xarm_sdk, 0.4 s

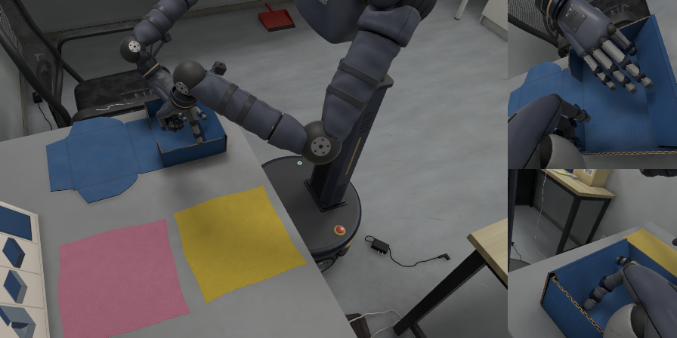R 448 -102 832, -30 4 -95, -43 89 17, 96, tips 14 -11 122, 20 64 125, 4 153 102, -18 145 98, -38 123 85. L 490 83 904, -11 24 -97, -44 86 26, 62, tips 14 5 124, 15 -99 126, 6 -44 74, -10 -40 66, -22 -39 60. Base. Camera 621 798 1633, -27 -58 -77, -93 36 6
right.set_servo_cartesian([448.4, -101.8, 831.8, 170.0, -14.4, -151.5])
right.set_gripper_position(850)
right.move_thumb(14.2, -11.2, 121.5)
right.move_index(20.0, 64.0, 124.8)
right.move_middle(4.5, 153.1, 101.7)
right.move_ring(-17.8, 145.0, 97.6)
right.move_little(-38.4, 123.1, 84.5)
left.set_servo_cartesian([490.4, 82.6, 903.5, 165.0, 0.7, -153.0])
left.set_gripper_position(548)
left.move_thumb(14.4, 5.4, 124.4)
left.move_index(14.8, -99.4, 125.7)
left.move_middle(6.1, -43.7, 74.2)
left.move_ring(-9.9, -40.0, 66.3)
left.move_little(-21.6, -39.1, 59.8)
base.move(0.0, 0.0, 0.0)

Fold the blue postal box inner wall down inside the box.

right.set_servo_cartesian([448.2, -101.7, 831.4, 170.0, -14.3, -151.5])
right.move_thumb(14.6, -11.5, 121.7)
right.move_index(20.0, 64.3, 124.9)
right.move_middle(4.5, 153.2, 101.7)
right.move_ring(-17.9, 145.0, 97.7)
left.set_servo_cartesian([467.6, 69.0, 909.1, 171.1, 0.5, -136.0])
left.move_thumb(14.6, 5.4, 124.3)
left.move_index(14.7, -99.3, 125.7)
left.move_middle(6.1, -43.8, 74.3)
left.move_ring(-10.2, -40.0, 66.6)
left.move_little(-20.5, -38.9, 59.1)
